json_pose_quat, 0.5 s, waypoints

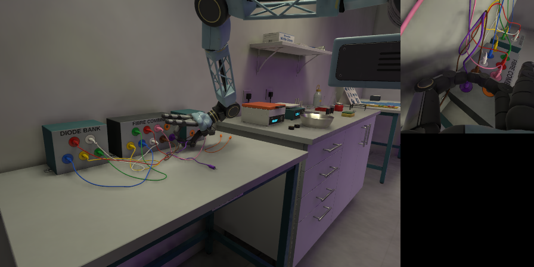R 809 -24 49, 48 71 -51, 6 56 83, 0, tips 0 -11 158, 30 119 162, 0 8 161, -30 119 162. Camera 67 702 330, 62 -74 -24, -76 -65 2
{"arm": {"position": [0.809, -0.024, 0.049], "rotation": [0.207, 0.143, 0.858, 0.448], "gripper": 0.000, "thumb": [0.000, -0.011, 0.158], "index": [0.030, 0.119, 0.162], "middle": [0.000, 0.008, 0.161], "ring": [-0.030, 0.119, 0.162]}}

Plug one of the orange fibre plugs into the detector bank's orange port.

{"arm": {"position": [0.697, -0.099, 0.174], "rotation": [0.259, 0.256, 0.867, 0.340], "gripper": 0.024, "thumb": [0.000, -0.024, 0.158], "index": [0.030, 0.126, 0.156], "middle": [0.000, 0.023, 0.160], "ring": [-0.030, 0.125, 0.157]}}
